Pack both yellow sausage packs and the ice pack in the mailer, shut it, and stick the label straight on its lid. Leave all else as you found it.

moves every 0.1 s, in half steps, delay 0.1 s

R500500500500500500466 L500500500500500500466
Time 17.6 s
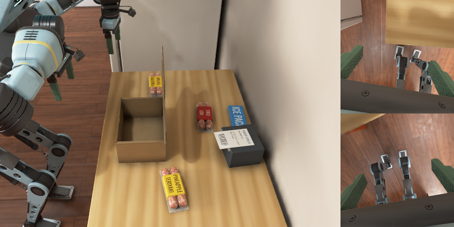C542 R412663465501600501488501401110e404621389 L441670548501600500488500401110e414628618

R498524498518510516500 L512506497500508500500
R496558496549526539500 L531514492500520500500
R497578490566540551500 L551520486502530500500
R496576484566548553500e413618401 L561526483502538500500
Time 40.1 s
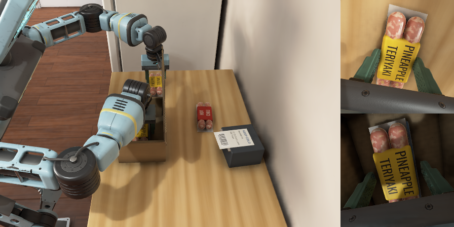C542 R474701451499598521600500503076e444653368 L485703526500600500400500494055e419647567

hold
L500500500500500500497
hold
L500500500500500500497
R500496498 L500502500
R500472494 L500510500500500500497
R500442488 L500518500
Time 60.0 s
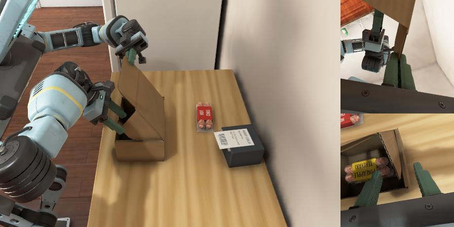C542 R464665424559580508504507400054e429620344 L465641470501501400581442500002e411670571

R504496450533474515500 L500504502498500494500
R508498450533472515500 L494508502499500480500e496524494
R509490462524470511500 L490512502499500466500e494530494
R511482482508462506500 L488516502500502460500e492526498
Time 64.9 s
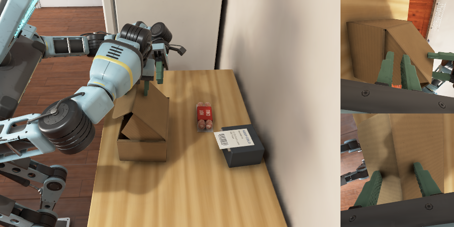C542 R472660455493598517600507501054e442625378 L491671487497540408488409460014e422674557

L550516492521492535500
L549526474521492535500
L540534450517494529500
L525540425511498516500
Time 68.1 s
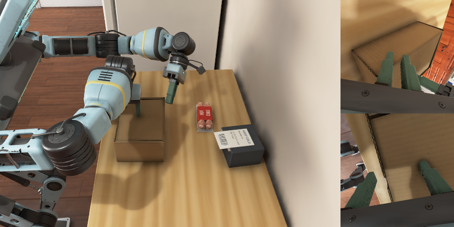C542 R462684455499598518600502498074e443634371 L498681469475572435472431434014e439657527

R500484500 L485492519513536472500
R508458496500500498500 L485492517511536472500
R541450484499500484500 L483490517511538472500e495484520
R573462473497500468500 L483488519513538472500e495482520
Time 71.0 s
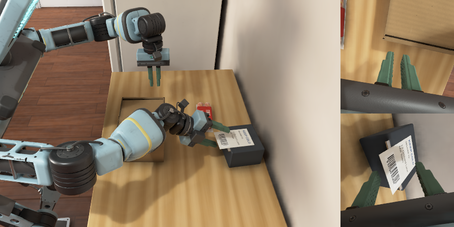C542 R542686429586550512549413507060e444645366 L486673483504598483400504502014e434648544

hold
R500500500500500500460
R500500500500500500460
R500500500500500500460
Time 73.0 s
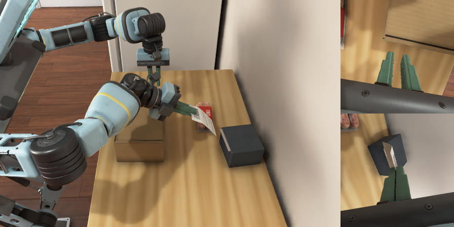C542 R516665437588548508548412504000e440630361 L486673483504598483400504502014e434648544

R401500528500504492500e499484514
R401500530500504492500e503488526
R399500530500506496500e505488534
R399498530500506500500e504484542
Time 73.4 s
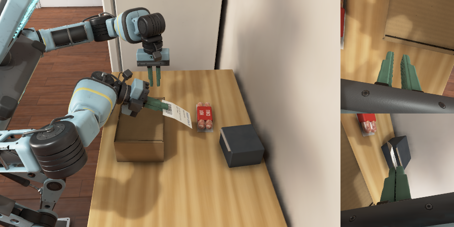C542 R497665442590543505543410502000e440627364 L486673483504598483400504502014e434648544

R399498528500506504500e504484546
R401500528500506508500e504486552
R409512524500506510500
R425526521500506512500e502492554
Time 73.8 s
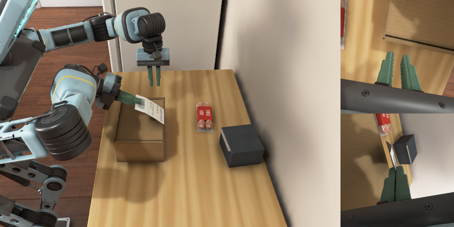C542 R473665449589545501545411500000e441624373 L486673483504598483400504502014e434648544

R459540514500504510500e498490542
R490544506e501502522
R502532500e504512508
Re502506502
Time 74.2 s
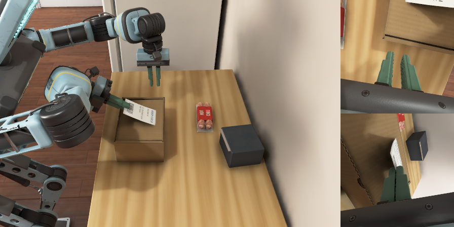C542 R466672451587550499550413499000e441623381 L486673483504598483400504502014e434648544

hold
hold
hold
R494512496500500498500 L499504472
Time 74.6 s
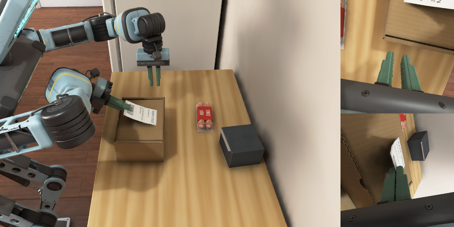C542 R466674451587550499550413499000e442624382 L486673483504598483400504502014e434648544

R486524491500498496500 L496508444
R486528491500498496500 L493512420
R490524496500500496500 L494514410500498500500
R494514500 L492516406e519496437
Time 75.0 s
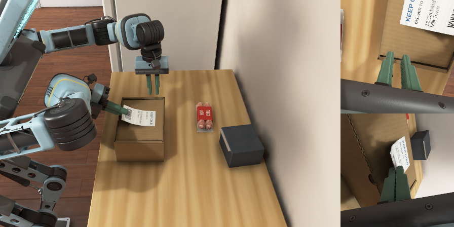C542 R464678450588548500548412500000e442626382 L485674470504598483400504502014e437648537

L492518408
R498500500 L493522424
L494530446
L497534472
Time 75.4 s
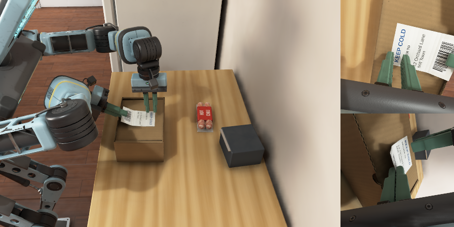C542 R463679450588547500547412499000e443628383 L483678454504599483400504501014e440648524

L498530490
L500518500
hold
hold
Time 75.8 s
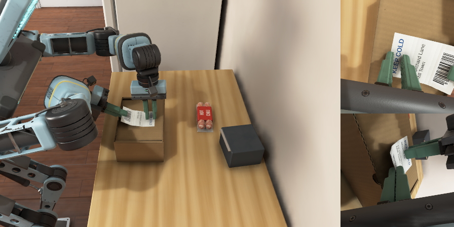C542 R463679450588547500547412500000e443628383 L483683450504598483400504501014e441651521

R498500500500500500513
hold
hold
hold
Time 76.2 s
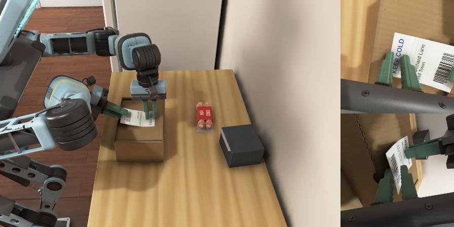C542 R463679450588547500547412500013e443628383 L483683450504598483400504501014e441651521

R494496500e496486506
R478488499e489464514
R470480495e485458513
R473474483e488466494
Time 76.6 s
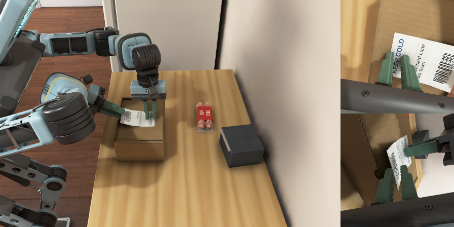C542 R459678450588547500547412500013e442624385 L483683450504598483400505501014e441651521

R495474464
R530478441
R555482428
R559482424
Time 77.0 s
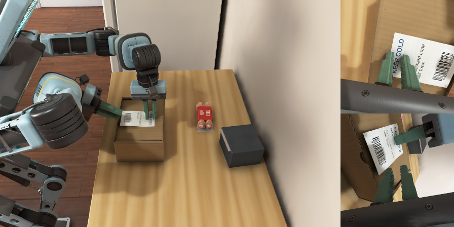C542 R461672440588547500547412500013e439619377 L483683450504598483400505501014e441651521

R559482426 L500504500
R559482426 L496492500
R559480424 L484486501
R557480424 L464488501
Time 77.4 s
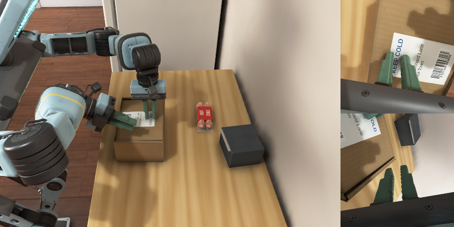C542 R474668424588547500547412500013e434619354 L482682450504598483400504501014e441651521

R551482434 L462502500
R542486446 L478518501
R527492463 L494520502
R513496484 L500512500
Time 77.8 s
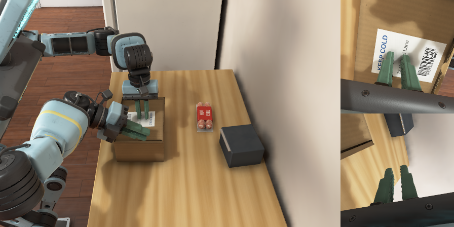C542 R484665410588547499547412500013e426622337 L476683450504598483400504501014e440652524

L500502500
L498490500
L488486500
L474490499
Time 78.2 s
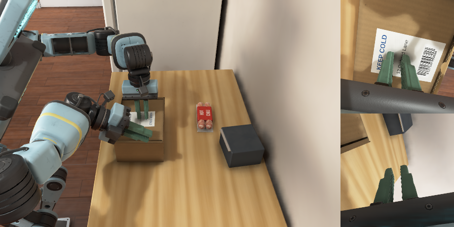C542 R485665410588547499547412500013e424622336 L476682450504598483400504501014e440652524

L472504501e497498514
L484518501
L496520502
L500512500
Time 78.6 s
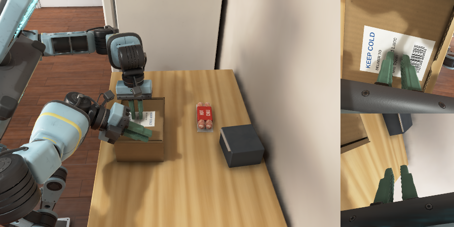C542 R485664410588547499547412500013e425622336 L471683450504598483400504501014e440652527

L498502500
L496490500
L484486499
L464490501
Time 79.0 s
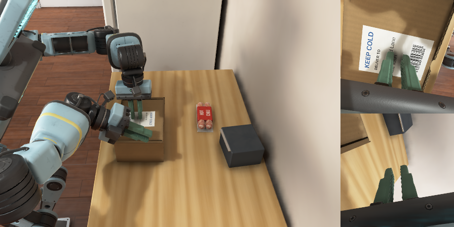C542 R485665410588547499547412500013e425622336 L470682450504598483400504501014e440652527

L462504500
L480518501
L494520500
L498512500
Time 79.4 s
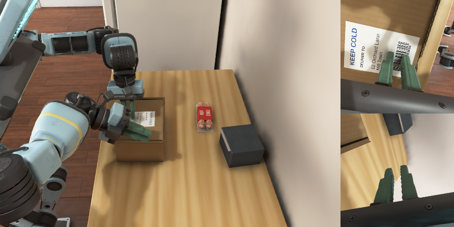C542 R485665410588547499547412500013e425622336 L465683451504598483400504501014e439654529

L500504498
L500494498
L500480498
L500462500
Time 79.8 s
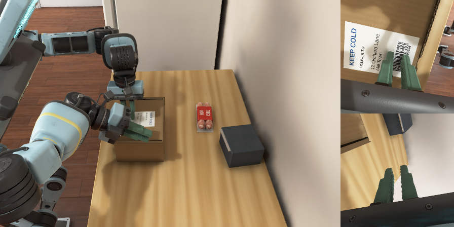C542 R485665410588547499547412500013e425622336 L464683450504598483400504501014e439654529

L500464500
L500482500
hold
hold
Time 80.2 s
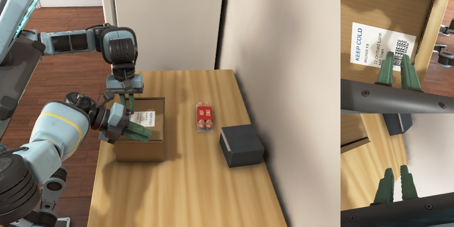C542 R485665410588547499547412500013e425622336 L464677450504598483400504501014e439651528

R500500498500500500540 L497490522500500500540
R500500498500500500540 L496478548500500500540e488476546
R500500500500500500540 L493468568500500500540e479462567
R500500502500500500540 L491464578498500500540e475470569
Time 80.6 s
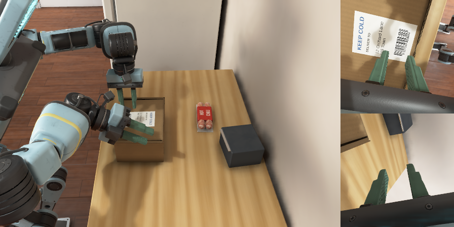C542 R485665409588547499547412500040e424622335 L464674457504598483400504501036e438649532

R500500500500500500533 L491462582500500500536e471480569
L491462584e465470571
L491462582e461468569
L491464580500500502500e464478559
